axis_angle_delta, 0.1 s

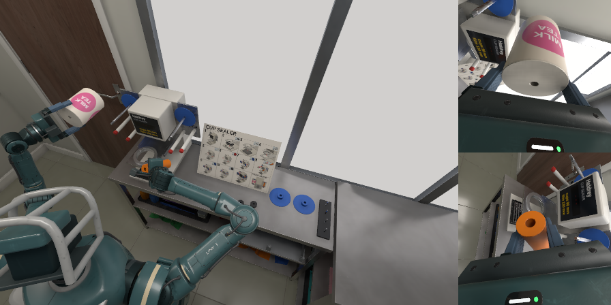R 455 3 307, 53 64 -55, 63 14 77, 37. L 510 297 483, 88 -48 0, 0 0 100, 99. Base. Camera -25 -424 1077, 63 12 -76, 22 -97 3

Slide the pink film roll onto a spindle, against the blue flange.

right position: -0.1 0.0 0.0; rotation: 0.02 -0.99 -0.12 0.1; gripper: 2.8
left position: -0.1 0.0 0.3; rotation: -0.12 -0.99 0.01 1.1; gripper: 8.9
base: 0.0 0.0 0.0
